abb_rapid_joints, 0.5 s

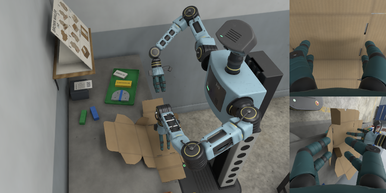R joints 11 109 -35 127 146 -50 -95, 323 -243 163, -1 71 -71, -1 71 71, 29, tips 19 -23 131, 19 23 131, -19 23 131, -19 -22 131. L joints 76 23 -97 107 74 -82 -3, 373 19 56, 0 0 -100, -1 100 0, 112, tips 18 66 132, 19 -66 131, -19 -66 132, -19 66 131. Torso joints 726. Base. Camera 624 830 1249, -13 -69 -72, -98 20 -1
T_ROB_R: MoveAbsJ [10.6,109.1,-35.2,126.9,146.3,-50.1,-95.3], vmax, fine, tool0;
T_ROB_R: g_MoveTo 29.0;
T_ROB_R: Set_thumb [18.6,-22.6,131.1];
T_ROB_R: Set_index [18.6,22.6,130.8];
T_ROB_R: Set_middle [-18.6,23.0,130.7];
T_ROB_R: Set_ring [-18.6,-22.3,130.6];
T_ROB_L: MoveAbsJ [76.0,23.0,-97.3,107.3,73.6,-82.0,-3.1], vmax, fine, tool0;
T_ROB_L: g_MoveTo 111.7;
T_ROB_L: Set_thumb [18.1,65.6,131.6];
T_ROB_L: Set_index [18.6,-65.9,130.9];
T_ROB_L: Set_middle [-18.6,-66.1,131.5];
T_ROB_L: Set_ring [-18.6,65.7,130.9];
Set_torso [726.3];
Set_base [0.0,0.0,0.0];

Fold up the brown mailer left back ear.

T_ROB_R: MoveAbsJ [-1.6,94.4,-12.0,128.7,117.9,-57.9,-66.0], vmax, fine, tool0;
T_ROB_R: g_MoveTo 96.1;
T_ROB_R: Set_thumb [18.6,-58.4,131.4];
T_ROB_R: Set_index [18.6,57.9,131.0];
T_ROB_R: Set_middle [-18.6,58.3,130.9];
T_ROB_R: Set_ring [-18.6,-58.2,130.8];
T_ROB_L: MoveAbsJ [76.8,30.8,-95.0,114.0,75.0,-80.0,-4.5], vmax, fine, tool0;
T_ROB_L: g_MoveTo 87.0;
T_ROB_L: Set_thumb [18.5,50.1,131.0];
T_ROB_L: Set_index [18.6,-49.8,131.3];
T_ROB_L: Set_middle [-18.6,-50.9,131.2];
T_ROB_L: Set_ring [-18.6,49.7,131.3];
Set_base [0.0,0.1,0.0];
